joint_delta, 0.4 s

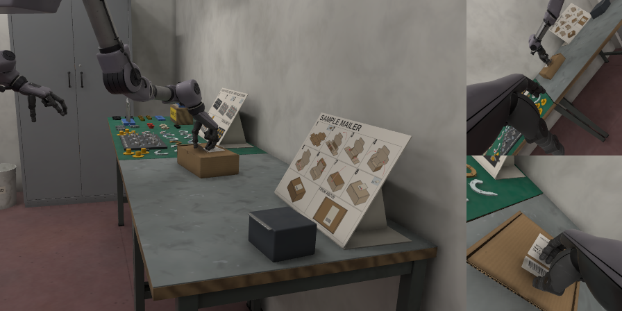R joints 16 6 67 -12 -63 45, 522 -362 95, -15 13 -98, 73 -65 -20, 36, tips 15 21 125, 23 72 125, 5 73 125, -11 40 66, -27 37 59. L joints -24 18 125 57 -64 -65, 333 196 193, 26 -17 -95, -38 89 -26, 96, tips 15 12 123, 26 -104 125, 5 -106 126, -11 -40 66, -27 -37 59. Torso joints 678. Base. Camera -906 -987 420, 92 32 -23, 34 -94 3

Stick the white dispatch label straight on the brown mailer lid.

R492496512497495502546t500471497i501519500m500516499r500500500l500500500 L500500500500500500499t500500500i501498500m500501500r500500500l500500500 B500500500
